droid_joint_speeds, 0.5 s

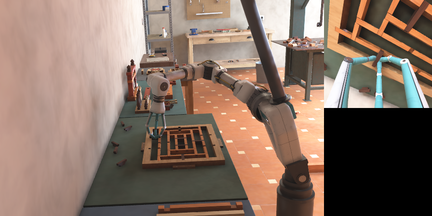R joints 141 57 -119 96 -81 81 127, 650 -304 33, 16 -5 -99, 4 100 -4, 6, tips 0 -12 198, 5 7 196, -3 7 196. Torso joints 126. Base. Camera 549 1380 710, 3 -96 -29, -100 -1 -6

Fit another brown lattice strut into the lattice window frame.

[-0.03, -0.02, 0.01, -0.05, 0.04, 0.02, -0.12, 0.90, 0.000, -0.002, 0.001, 0.000, 0.000, 0.000, -0.002, -0.003, 0.000, 0.000, 0.000, 0.000, 0.000]
